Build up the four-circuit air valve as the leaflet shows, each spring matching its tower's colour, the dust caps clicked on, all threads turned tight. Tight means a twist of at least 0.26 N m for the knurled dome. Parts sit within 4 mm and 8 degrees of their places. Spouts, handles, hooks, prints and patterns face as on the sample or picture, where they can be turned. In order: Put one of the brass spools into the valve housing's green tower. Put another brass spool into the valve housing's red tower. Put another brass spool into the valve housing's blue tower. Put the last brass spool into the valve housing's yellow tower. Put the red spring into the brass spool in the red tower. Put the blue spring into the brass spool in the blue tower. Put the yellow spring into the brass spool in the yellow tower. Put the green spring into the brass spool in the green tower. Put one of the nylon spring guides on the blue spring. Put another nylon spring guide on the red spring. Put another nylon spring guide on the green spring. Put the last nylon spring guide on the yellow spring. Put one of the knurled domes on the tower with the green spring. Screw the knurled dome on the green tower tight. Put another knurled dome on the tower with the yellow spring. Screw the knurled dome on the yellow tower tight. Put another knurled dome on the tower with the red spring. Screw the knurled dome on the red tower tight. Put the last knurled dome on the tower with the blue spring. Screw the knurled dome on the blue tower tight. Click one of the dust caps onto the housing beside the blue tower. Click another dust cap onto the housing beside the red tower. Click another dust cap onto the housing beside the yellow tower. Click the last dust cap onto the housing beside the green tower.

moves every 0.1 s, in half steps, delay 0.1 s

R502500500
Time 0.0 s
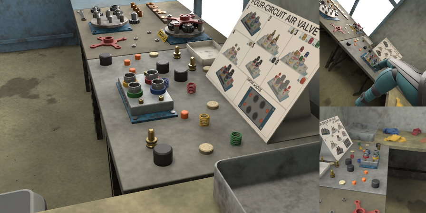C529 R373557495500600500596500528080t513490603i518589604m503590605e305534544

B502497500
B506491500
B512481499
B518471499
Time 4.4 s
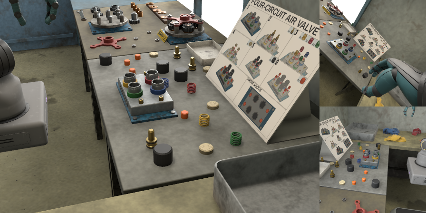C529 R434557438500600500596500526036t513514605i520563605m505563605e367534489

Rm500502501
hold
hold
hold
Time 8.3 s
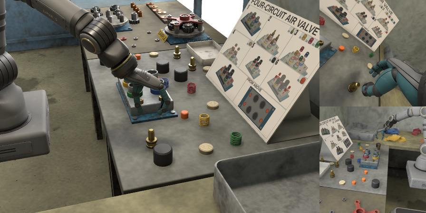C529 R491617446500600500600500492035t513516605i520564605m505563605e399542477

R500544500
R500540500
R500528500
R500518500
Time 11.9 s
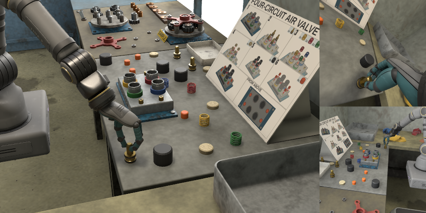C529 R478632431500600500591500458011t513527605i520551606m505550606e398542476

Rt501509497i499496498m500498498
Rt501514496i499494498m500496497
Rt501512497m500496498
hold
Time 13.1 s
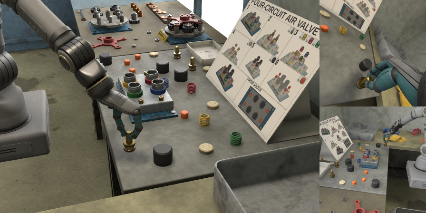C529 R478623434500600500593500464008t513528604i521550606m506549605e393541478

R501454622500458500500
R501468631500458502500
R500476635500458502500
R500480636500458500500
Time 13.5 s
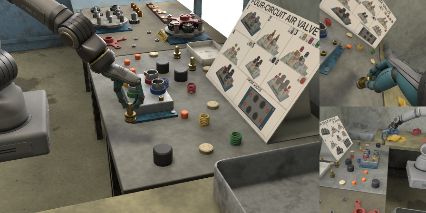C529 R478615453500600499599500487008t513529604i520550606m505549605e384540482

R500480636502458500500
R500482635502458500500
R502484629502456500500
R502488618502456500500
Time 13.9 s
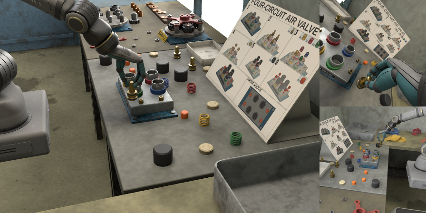C529 R478611476500600499599500512008t513529604i520550606m505549605e379540484

R501492602500458500500
R501498580500464500500
R501504557500474500500
R501506535502484500500
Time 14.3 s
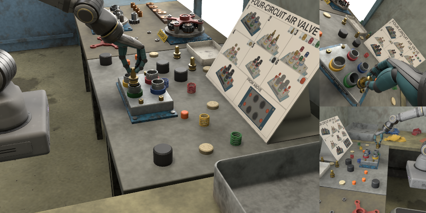C529 R478610495500600499593500536008t513529604i520550606m505549605e380540484

R501506516
R501504506
hold
hold
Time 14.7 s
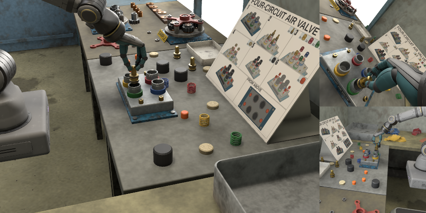C529 R478611499500600500591500542008t513529604i520550606m505549605e381540484

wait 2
R502500498
R502504498
R502508498
R500510498
R500512498
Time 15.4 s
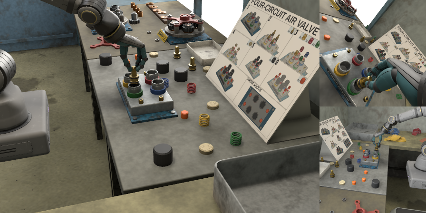C529 R478612499500600500591500542008t513529604i520550606m505549605e382540484

R500512498
R502514498
R502514500
R502514500
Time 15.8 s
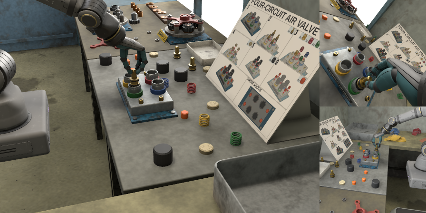C529 R478614499500600500591500542008t513529604i520550606m505549605e382540484

R500514500t503514496i498491497
R500516498
R500516498
R502516500
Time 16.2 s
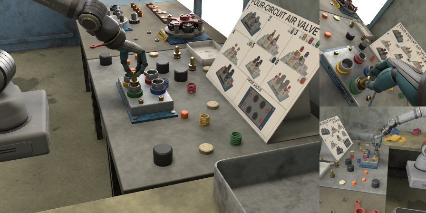C529 R478616499500600500591500542008t513528604i520550605m505548605e383540484

R502516500
R502518500
R502518500
R502518500
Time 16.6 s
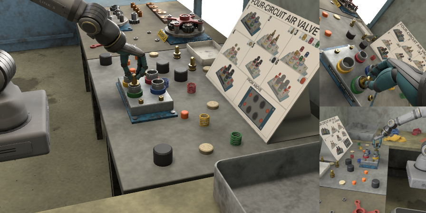C529 R478618499500600500591500542008t513528605i520550605m505548605e384540484

R502518500
R502516500
R502516500
R502514500
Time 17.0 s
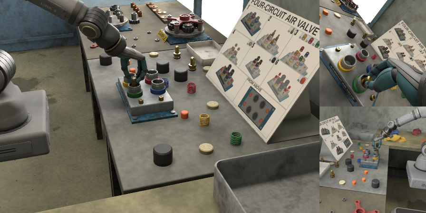C529 R478621499500600500591500542008t513528605i520550605m505548605e385540484

hold
hold
hold
R502504502500496500500t502511497i499494498m500497499
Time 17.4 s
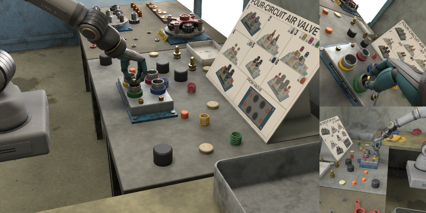C529 R478622499500600500591500542008t513528605i520550605m505548605e386540484

R502500502t501504499i500498499m500499499
R502500502500496500500t500499500i500501500m500501500
Rt500499500i500501500m500501500
Rt500499500i500502500m500502500
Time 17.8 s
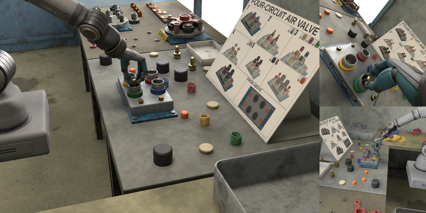C529 R478622499500600500590500544011t513526605i520551605m505549605e386540484

Rt500498500i500503500m500503500
Rt500495500i500506500m500507500
Rt500495499m500507500
R500496498t500497499
R500492498t500494500i500507500m500507501
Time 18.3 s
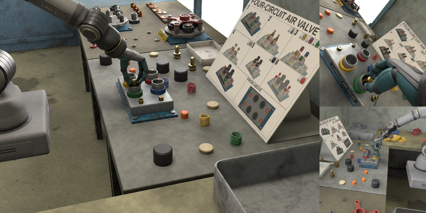C529 R478622499500600500590500544021t513522605i520556605m505555605e386540484

R505484505t500494500m500507500
R513472515i500505500m500505500
R528468536
R544474559
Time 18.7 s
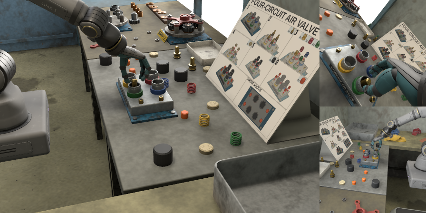C529 R479620500500600500590500544034t512516604i520563605m505563605e385540484

R559484583500500502500
R573494598
R579500607
R582506612
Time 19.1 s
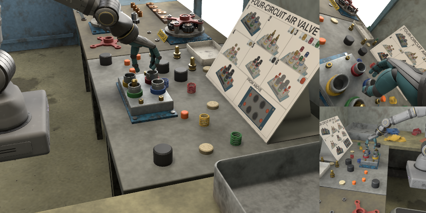C529 R487616512499600499590501544035t512515604i520563605m505563605e394541485

R582508614
R582508614
R582508614
R582508614500502498500
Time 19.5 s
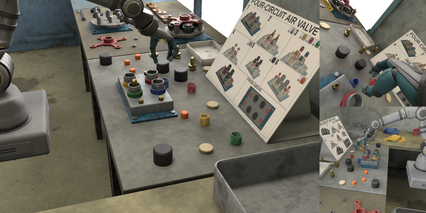C529 R501617531499600499590501544035t512515604i520563605m505563605e409546492

R582508612
R581510609
R576516602
R568524591
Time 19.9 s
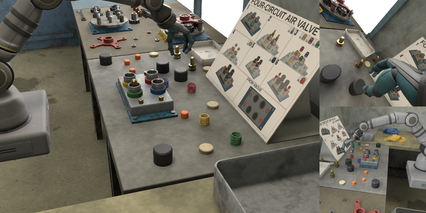C529 R515618550499600499590501543035t512515604i520563605m505563605e424558503

R551530571
R534532547
R519528526
R510520512
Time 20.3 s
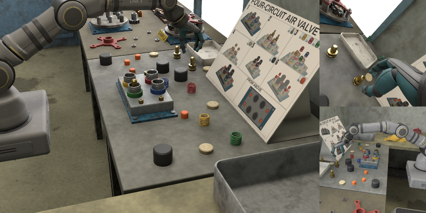C529 R525623564499600499590501543035t512515604i520563605m505563605e434576512

R506512503
R502504500
hold
hold
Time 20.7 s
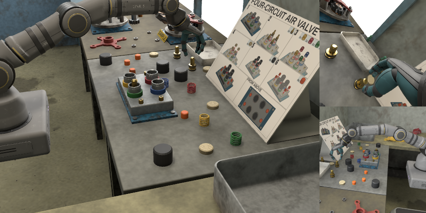C529 R526626565499600499590501543035t512515604i520563605m505563605e435579513

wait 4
R498498498
hold
hold
hold
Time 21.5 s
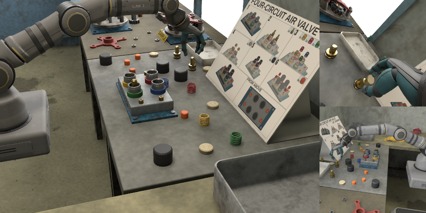C529 R526626565500600500590500543035t512515604i520563605m505563605e435579513

R502508498t500503500i500497500m500498500
R506518499t500505500i500495500m500496500
R506526499t500505500i500495500m500496500
R504526499t500504500i500494500m500496500
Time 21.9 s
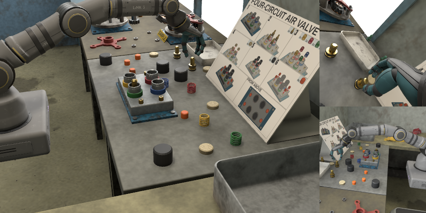C529 R526628565500600500590501543029t513519604i520560605m505561605e435580513

R500522498t500504500i500494500m500496500
R500516498i500494500m500496500
Rt500504500i500494500m500496500
Rt500504500i500494500m500496500
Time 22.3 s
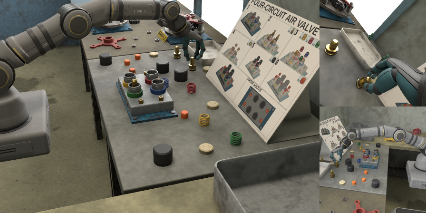C529 R527631565500600500590500543019t513523604i520553606m505556605e436581513

Rt500504500i500494500m500496500
Rt500504500i500494499m500496500
Rt500499500i500499499m500496500
Rm500495500
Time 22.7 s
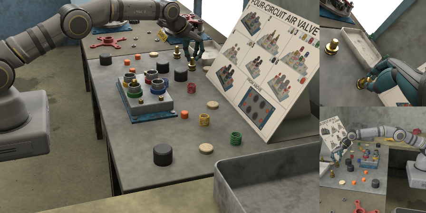C529 R527632565500600500590500543011t512525605i521548606m505551605e436581513

Rm500495500
Rm500495500
Rt501505499i499498499m500500499
Rt501510497i499496499m500499498
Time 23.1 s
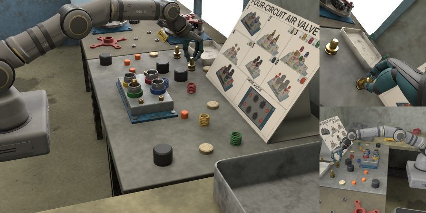C529 R527632565500600500590501543011t513523605i520548605m505547606e436581513

R500494498t500509498i499497500m500500499
R500486498t500508498i499497499m500498499
R497470495t501508498i499495498m500496498
R492450488t501509498
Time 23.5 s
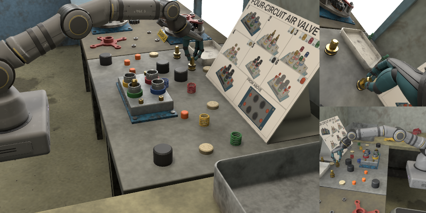C529 R527631565500600500590501543009t512526604i520549605m505548605e436581513

R479432472
R461424450i499495498
R443428428t501511497i499494498m499495498
R426442408500502500500t502512497
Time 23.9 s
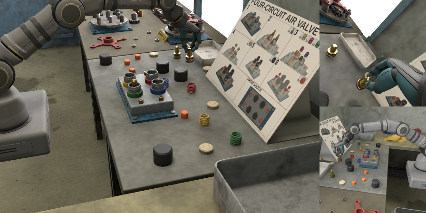C529 R523620560500600500590500543009t512526604i520548605m506548605e432572510

R418456399t502513496i498493498m499494498
R413468393
R413474393m500494497
R414478396500500502500i499492497
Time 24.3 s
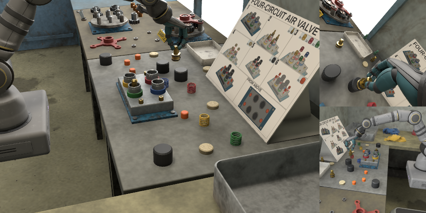C529 R509613543501600500591499542008t512527604i520549606m505548605e418552499

R419482401
R428488411
R443494426
R458500445
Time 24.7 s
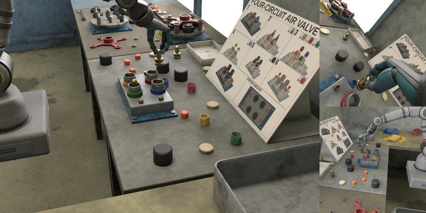C529 R495610527501600500591499542008t512527604i521548605m505547605e403543490

R472504464
R486506479
R494506489
hold
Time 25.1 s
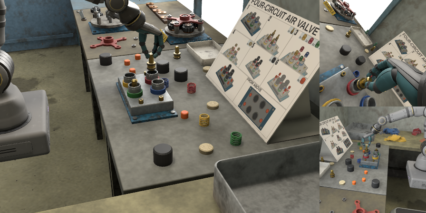C529 R491610521500600500591500542008t512527604i521548605m505547605e396541487

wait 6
R502500500
hold
hold
R502500502
R506502503
